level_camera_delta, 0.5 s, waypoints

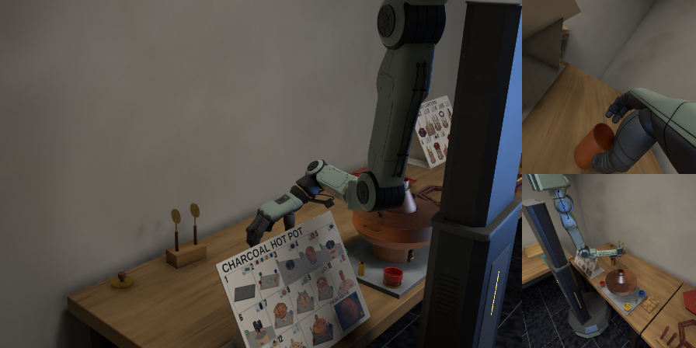R 41 775 1541, -21 97 -11, -88 -24 -42, 75, tips 20 9 149, 31 104 150, 8 103 150, -13 49 79. Base. Camera 872, 1 34 94, 100 -2 0

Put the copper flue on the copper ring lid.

R500525501500500501486t500507500i500493500m500490500r500500500 B500500500
